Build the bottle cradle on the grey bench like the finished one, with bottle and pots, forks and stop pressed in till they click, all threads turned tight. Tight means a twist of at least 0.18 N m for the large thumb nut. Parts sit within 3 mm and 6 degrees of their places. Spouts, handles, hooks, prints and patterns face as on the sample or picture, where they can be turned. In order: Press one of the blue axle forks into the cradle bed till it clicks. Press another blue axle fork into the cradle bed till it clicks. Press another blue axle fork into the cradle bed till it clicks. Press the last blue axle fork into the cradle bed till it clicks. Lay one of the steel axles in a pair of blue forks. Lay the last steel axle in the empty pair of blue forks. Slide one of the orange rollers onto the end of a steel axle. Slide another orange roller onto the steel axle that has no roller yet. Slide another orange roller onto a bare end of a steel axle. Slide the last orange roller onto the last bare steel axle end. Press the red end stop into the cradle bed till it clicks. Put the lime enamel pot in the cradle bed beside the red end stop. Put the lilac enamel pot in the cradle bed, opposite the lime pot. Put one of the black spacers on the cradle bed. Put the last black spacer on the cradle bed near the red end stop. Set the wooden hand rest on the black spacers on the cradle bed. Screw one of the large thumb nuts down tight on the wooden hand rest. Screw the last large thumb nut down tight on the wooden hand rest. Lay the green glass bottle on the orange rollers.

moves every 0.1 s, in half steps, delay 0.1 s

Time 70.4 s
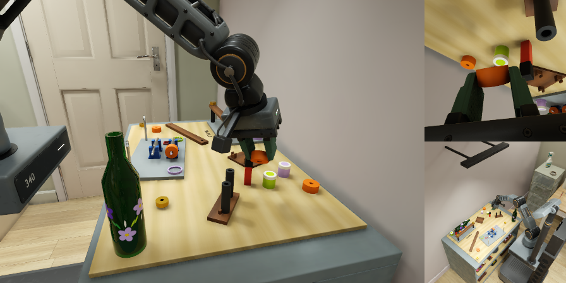C522 R520553360533593518413522544035e434465354

R391500524467482516500
R389506528467482516500
R388510532467482516500
R390516536467482516500
R392522542467482516500
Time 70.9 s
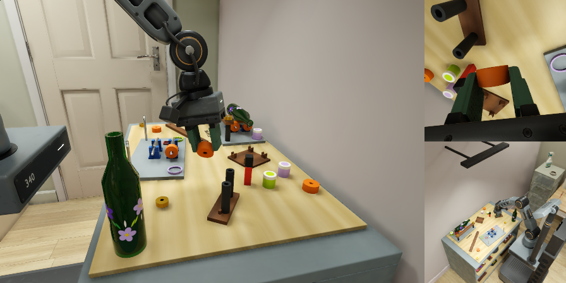C522 R492554367519598493405520524035e420452362

R396528546467482516500
R405532549467482516500
R415536553467484516500
R423540556467484514500
R437542558469484514500
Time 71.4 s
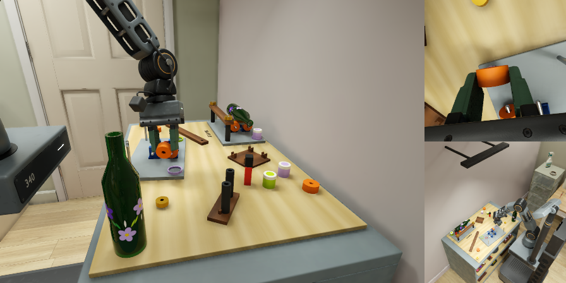C522 R466563382509593464401510502035e414451377

R447542557471484514500
R465536548477488511500
R478526535484492507500
R491514519492496504500
hold
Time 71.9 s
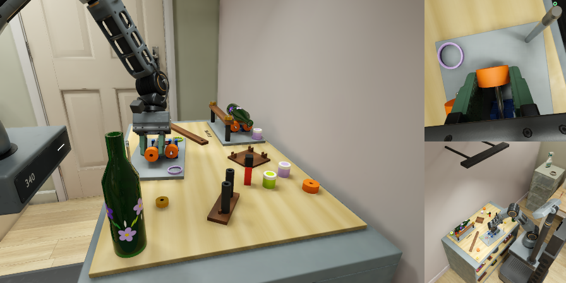C522 R458571393506585448400501491035e417458390

hold
hold
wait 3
R500500498
hold
hold
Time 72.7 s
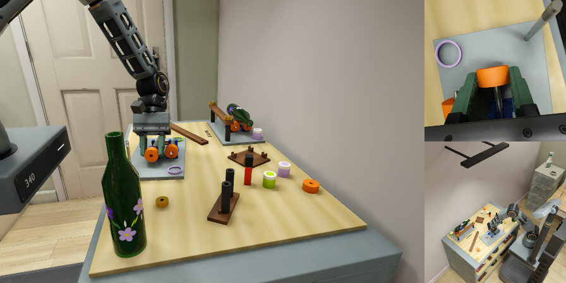C522 R458571393505585448400501491035e417459390

hold
R500502500
R500506502
R500508504
R498506508
R499502510
R499500512
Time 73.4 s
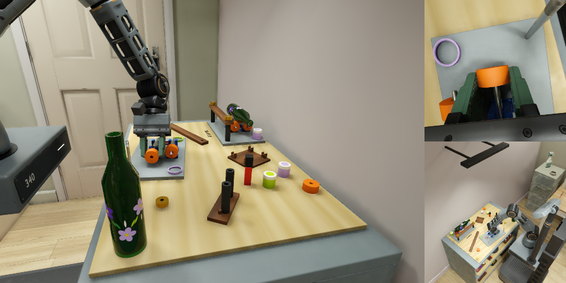C522 R458572394505585448400501491035e418460392

R499500512
R499500512
R499500512
R499500512
R499500512
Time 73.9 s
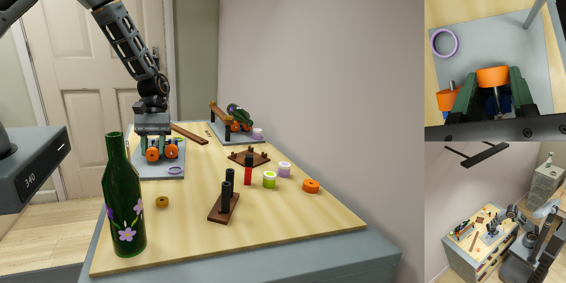C522 R457572397505585448400501491035e417461393

R499500512
R499500512
R499498512
R499498510
R498500508
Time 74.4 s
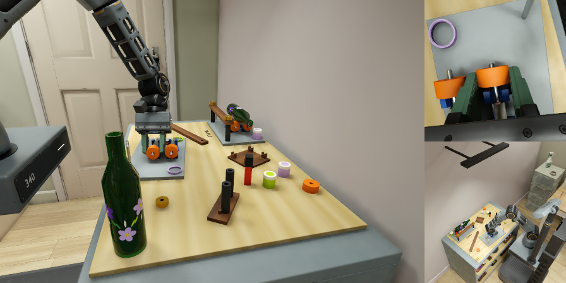C522 R457572400505585448400501491035e417461395

hold
hold
hold
R500500500500500500510
R500500500500500500504
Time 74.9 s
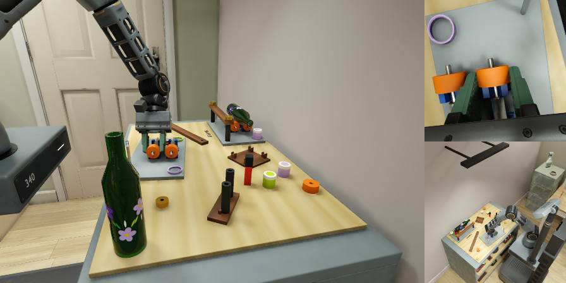C522 R457572401505585448400501491035e417461395

hold
hold
hold
hold
R500496500
R500480508
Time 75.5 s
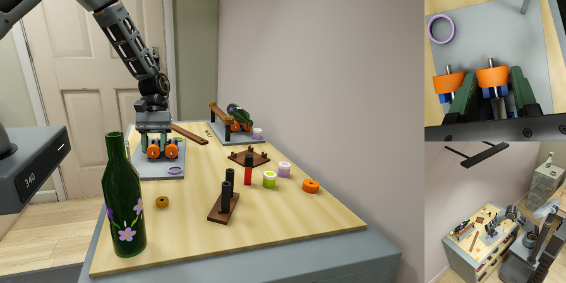C522 R457572401505585448400501491039e417462395

R501462516502500500500
R505448524508504498500
R515442523518508495511
R535442518528510492500
R553448511533512490500
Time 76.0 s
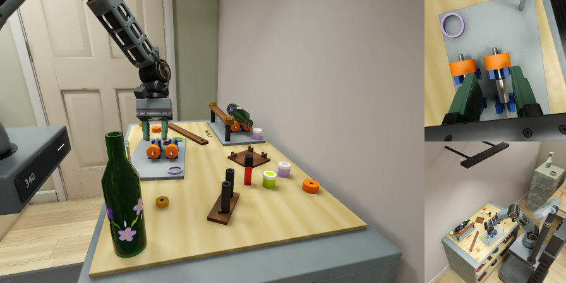C522 R458562405505588453400503494039e412456391

R570458502535514490500
R582470493535514490500
R589478485535514488500
R591486479535514488500
R593494477535514490500
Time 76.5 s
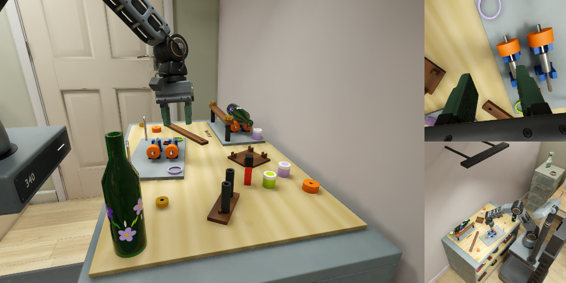C522 R476552405510598481401512508050e414452381

R597498474535514490500
R596502470535514488500
R594506469535514488500
R594510467535514488500
R592512465535514490500
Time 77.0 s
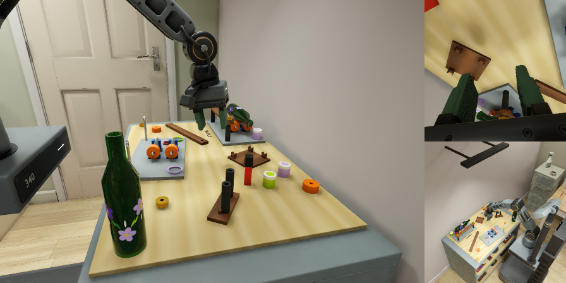C522 R501552397520597511405516525050e424457372

R592516463535514490500
R590518463535514488500
R588520463535514488500
R588522461535514488500
R586524459535514490500
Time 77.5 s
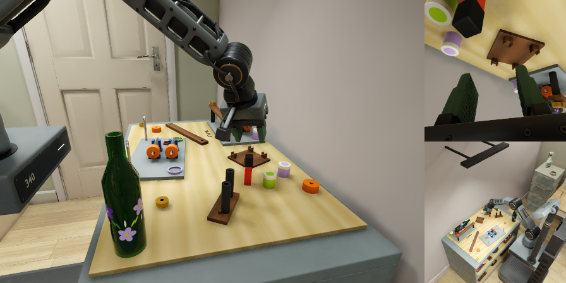C522 R525555387532587537411515542050e437469363

R582526459535514490500
R580528457537514488500
R576530458537514488500
R570530458535514490500
R562530460531512490500
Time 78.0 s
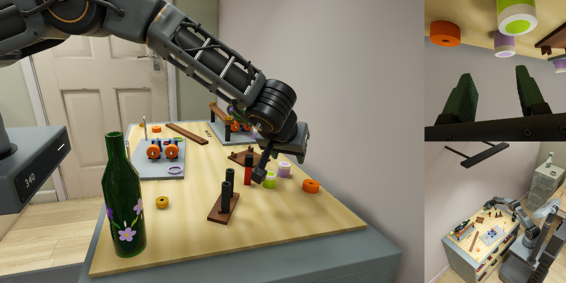C522 R548562374547566559419507558050e449496350

R546524469526510493500
R533520478520508495500
hold
R504504500
R500498502500500498500
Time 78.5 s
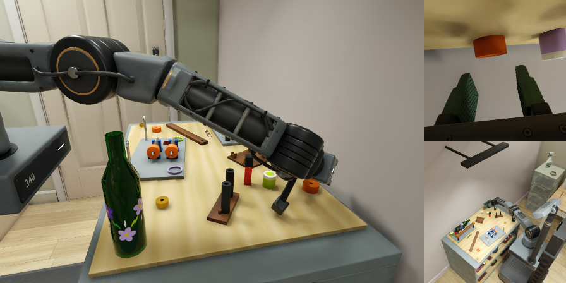C522 R557567368554553565423500564050e451512347

hold
hold
hold
R500502500
R500514500
R500528500
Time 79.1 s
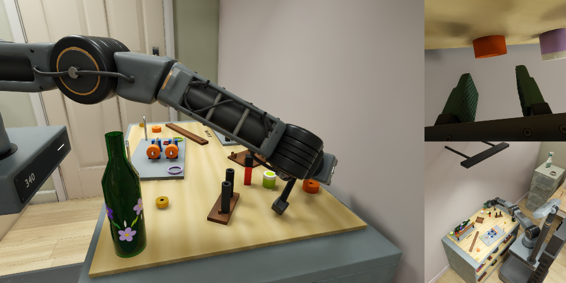C522 R557567368555553565423501564050e451512347

R500538500
R500534500
R500522500
R500508500
R500500500
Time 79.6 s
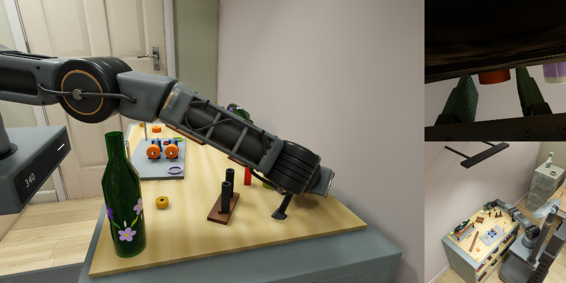C522 R557574368554553565423501564050e451520347

R500500500500500500481
R500500500
hold
hold
hold
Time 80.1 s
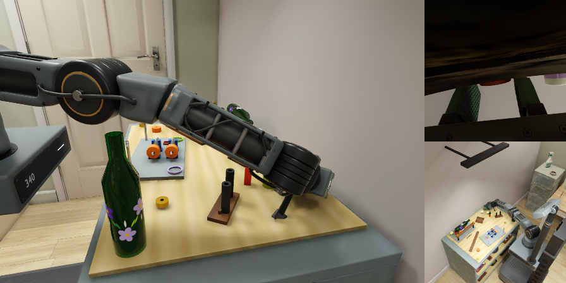C522 R557574368554553565423501564039e451520347

hold
R500498500
R498484502496498502495
R494468506490498503500
R485452517482494505500
R474450528474490507500
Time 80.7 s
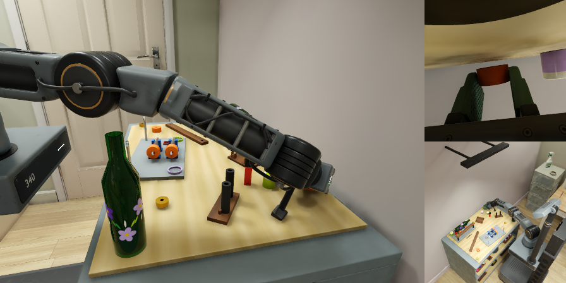C522 R556570369553556563422503563035e451510348

R462450540469490510500
R453454549465488510500
R445460559465488512500
R442468563465488512500
R438478566467488512500
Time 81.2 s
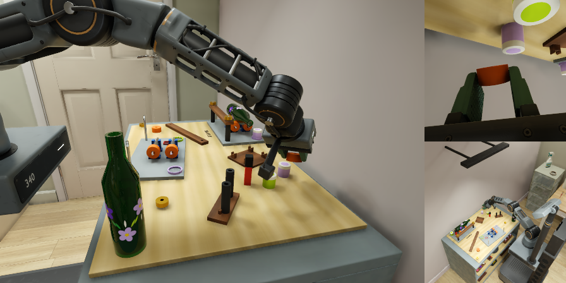C522 R547559379543575550416512554035e447489356

R434482566467488510500
R432486566467486512500
R430490568465486512500
R428496568465488512500
R426498568465488512500
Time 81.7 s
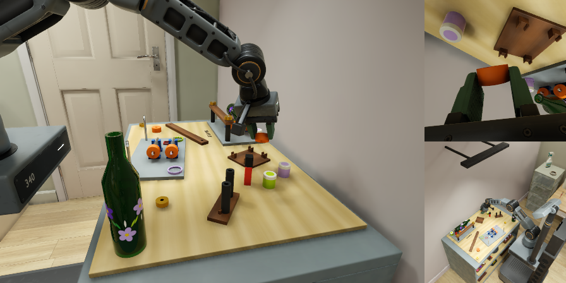C522 R530555397530591529410517540035e439474369

R426500564467486512500
R423504562467486512500
R421508561467486512500
R421510561467486512500
R419514557467486512500
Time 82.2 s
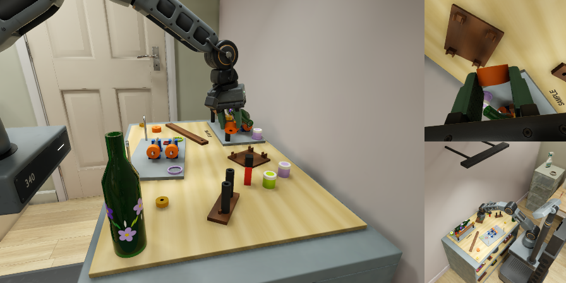C522 R508556416517598500404517521035e430469386

R419516553467488512500
R419520547467486512500
R416524543467486512500
R416528535467486512500
R417530527467486512500
